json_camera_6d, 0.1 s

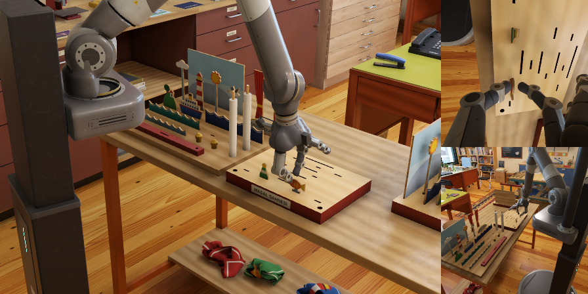R 197 70 1728, 14 80 58, 67 -51 54, 12, tips 0 -19 176, 30 121 160, 0 17 178, -30 122 159. Base. Camera 917, 0 -90 -44
{"arm": {"position": [0.197, 0.070, 1.728], "rotation": [-0.730, -0.312, 0.607, 0.668, -0.512, 0.540], "gripper": 0.012, "thumb": [0.000, -0.019, 0.176], "index": [0.030, 0.121, 0.160], "middle": [0.000, 0.017, 0.178], "ring": [-0.030, 0.122, 0.159]}, "base": [0.000, 0.000, 0.000]}

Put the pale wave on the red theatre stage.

{"arm": {"position": [0.181, 0.048, 1.738], "rotation": [-0.731, -0.313, 0.606, 0.668, -0.511, 0.542], "gripper": 0.013, "thumb": [0.000, -0.019, 0.176], "index": [0.030, 0.124, 0.157], "middle": [0.000, 0.017, 0.178], "ring": [-0.030, 0.124, 0.158]}, "base": [0.000, 0.000, 0.000]}
